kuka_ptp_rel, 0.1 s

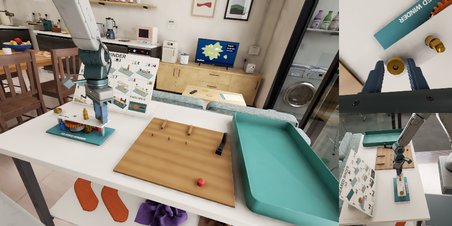R joints 3 28 19 118 -15 36 -135, 489 96 88, 0 0 -100, 32 95 0, 36. Torso joints 525. Camera 100 -329 406, 82 33 -46, 42 -90 10

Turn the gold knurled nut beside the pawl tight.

PTP_REL {A1 2.17, A2 0.55, A3 2.70, A4 -0.06, A5 -2.29, A6 0.45, A7 -8.24}
